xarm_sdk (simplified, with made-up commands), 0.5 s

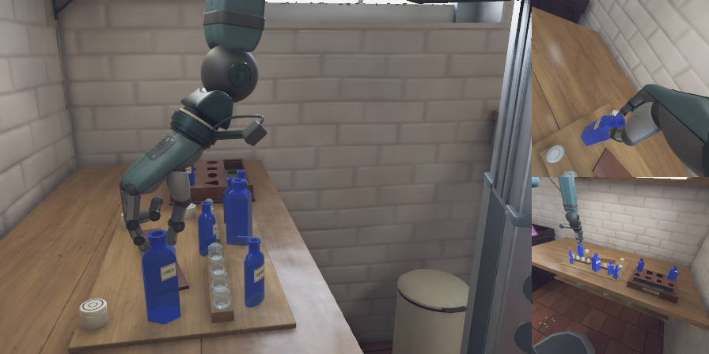R 431 377 923, 3 -3 -100, 68 73 0, 8, tips 15 31 124, 15 64 125, 6 44 71. Camera 145 840 1159, 28 -92 -28, -96 -29 0
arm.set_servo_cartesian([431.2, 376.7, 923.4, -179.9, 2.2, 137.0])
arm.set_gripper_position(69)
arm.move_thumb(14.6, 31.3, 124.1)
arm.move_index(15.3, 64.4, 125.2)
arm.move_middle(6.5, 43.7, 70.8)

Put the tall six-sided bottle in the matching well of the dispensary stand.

arm.set_servo_cartesian([432.3, 375.1, 931.6, -179.9, 2.2, 137.0])
arm.set_gripper_position(0)
arm.move_thumb(16.7, 44.0, 120.2)
arm.move_index(17.5, 52.5, 122.0)
arm.move_middle(6.6, 43.8, 65.4)
